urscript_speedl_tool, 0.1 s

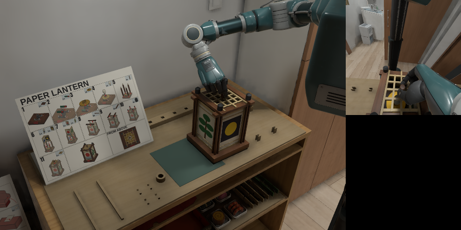R 178 636 1030, 38 92 10, 24 1 -97, 3, tips 16 34 124, 16 59 125, 7 45 62, -10 42 56, -22 41 51. Base. Camera 881, 0 58 82, 100 0 0

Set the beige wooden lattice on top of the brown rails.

speedl(in_tool([-0.001, -0.001, 0.006, 0.00, 0.00, 0.00]), a=5)
rq_move(246)
set_thumb([-0.009, -0.132, 0.038])
set_index([-0.018, 0.124, 0.037])
set_middle([0.000, 0.000, 0.000])
set_ring([0.000, 0.000, 0.000])
set_little([0.000, 0.000, 0.000])
set_base([0.000, 0.000, 0.00])
